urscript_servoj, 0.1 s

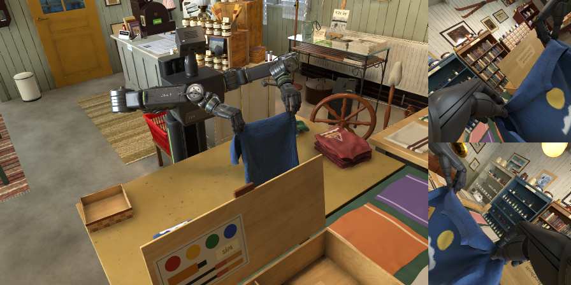R joints 126 45 -108 103 78 -39 43, 599 -99 323, 37 20 -90, 80 43 43, 0, tips 15 34 106, 18 46 107, 4 42 105, -11 38 102, -24 39 92. L joints 115 51 -94 105 71 -48 43, 600 133 317, 39 -18 -90, -82 37 -43, 0, tips 13 -35 105, 18 -47 107, 3 -45 107, -10 -38 103, -23 -40 92. Torso joints 625. Base. Camera 1439 -671 888, -75 41 -52, 52 85 -8
servoj([2.1943, 0.7862, -1.8870, 1.7900, 1.3639, -0.6843, 0.7584]) # right
rq_move(255) # right
set_thumb([0.015, 0.034, 0.106]) # right
set_index([0.018, 0.046, 0.107]) # right
set_middle([0.004, 0.042, 0.105]) # right
set_ring([-0.011, 0.038, 0.102]) # right
set_little([-0.024, 0.039, 0.092]) # right
servoj([2.0011, 0.8855, -1.6404, 1.8297, 1.2409, -0.8465, 0.7487]) # left
rq_move(255) # left
set_thumb([0.013, -0.035, 0.105]) # left
set_index([0.018, -0.047, 0.107]) # left
set_middle([0.003, -0.045, 0.107]) # left
set_ring([-0.010, -0.038, 0.103]) # left
set_little([-0.023, -0.040, 0.092]) # left
set_torso([0.625])
set_base([0.000, 0.000, 0.0000])

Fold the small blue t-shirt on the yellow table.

servoj([2.1894, 0.7628, -1.8589, 1.7086, 1.3663, -0.6446, 0.7249]) # right
set_thumb([0.019, 0.079, 0.076]) # right
set_index([0.015, 0.018, 0.092]) # right
set_middle([0.004, 0.031, 0.098]) # right
set_little([-0.023, 0.039, 0.092]) # right
servoj([2.0204, 0.8533, -1.6363, 1.7469, 1.2454, -0.7927, 0.7174]) # left
set_thumb([0.020, -0.081, 0.076]) # left
set_index([0.016, -0.021, 0.093]) # left
set_middle([0.004, -0.030, 0.098]) # left
set_ring([-0.010, -0.039, 0.102]) # left
